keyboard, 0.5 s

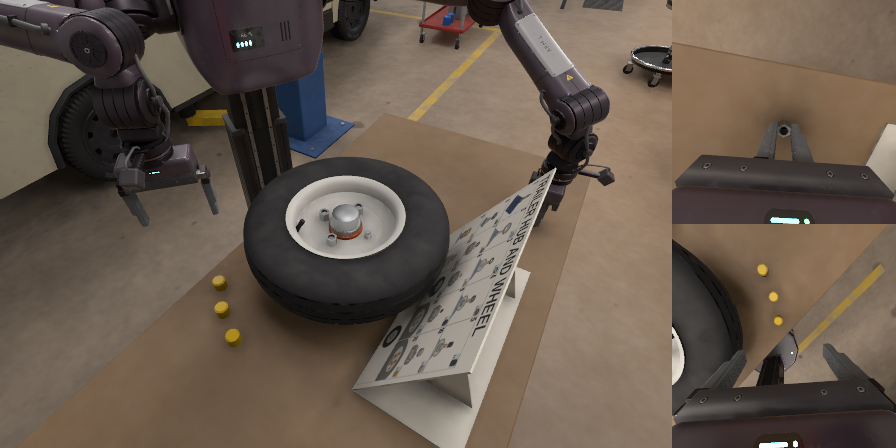R -293 443 481, 0 100 2, -98 0 -21, 110. L 457 639 643, 0 100 0, -48 0 -88, 18. Base. Camera 664, -3 71 71, 100 4 0

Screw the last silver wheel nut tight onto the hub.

L> a21 r76 w2 q14 x9
